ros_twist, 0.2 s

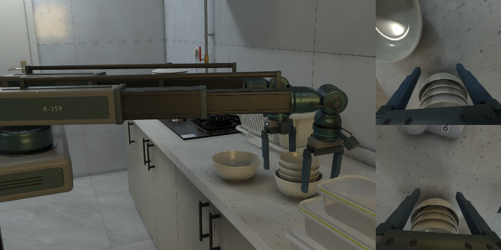R 769 -423 68, 1 10 -99, -100 0 -1, 80. L 765 -239 68, -1 -10 -100, 100 0 -1, 80. Camera 130 -1207 489, 32 91 -25, 94 -34 -3

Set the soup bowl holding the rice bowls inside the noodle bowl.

right_twist: {linear: {x: 0.000, y: 0.001, z: 0.005}, angular: {x: 0.00, y: 0.00, z: 0.00}}
right_gripper: {position: 0.080}
left_twist: {linear: {x: 0.001, y: -0.001, z: 0.005}, angular: {x: 0.00, y: 0.00, z: 0.00}}
left_gripper: {position: 0.080}
